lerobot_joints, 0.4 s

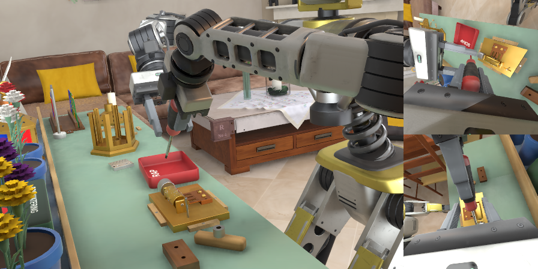R joints 105 44 -98 114 -62 49 -26, 393 -11 173, 2 67 -74, 100 -2 0, 50. L joints 95 46 -82 113 -65 58 -116, 394 21 199, 0 -70 -72, 1 72 -70, 29. Torso joints 326. Base. Camera 648 797 388, -35 -90 -27, -92 38 -9
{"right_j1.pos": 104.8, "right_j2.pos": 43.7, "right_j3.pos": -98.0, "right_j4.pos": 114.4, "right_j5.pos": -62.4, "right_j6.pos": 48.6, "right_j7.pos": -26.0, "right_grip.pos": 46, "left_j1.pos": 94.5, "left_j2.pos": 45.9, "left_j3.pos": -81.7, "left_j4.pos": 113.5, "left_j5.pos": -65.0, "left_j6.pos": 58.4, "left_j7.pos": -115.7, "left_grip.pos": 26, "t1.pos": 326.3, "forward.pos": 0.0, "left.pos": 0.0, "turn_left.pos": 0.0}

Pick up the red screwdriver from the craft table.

{"right_j1.pos": 108.9, "right_j2.pos": 50.6, "right_j3.pos": -95.2, "right_j4.pos": 114.8, "right_j5.pos": -56.8, "right_j6.pos": 57.9, "right_j7.pos": -25.6, "right_grip.pos": 46, "left_j1.pos": 94.6, "left_j2.pos": 46.0, "left_j3.pos": -81.5, "left_j4.pos": 113.6, "left_j5.pos": -65.0, "left_j6.pos": 58.5, "left_j7.pos": -116.2, "left_grip.pos": 17, "t1.pos": 326.3, "forward.pos": -0.2, "left.pos": 0.0, "turn_left.pos": 0.0}
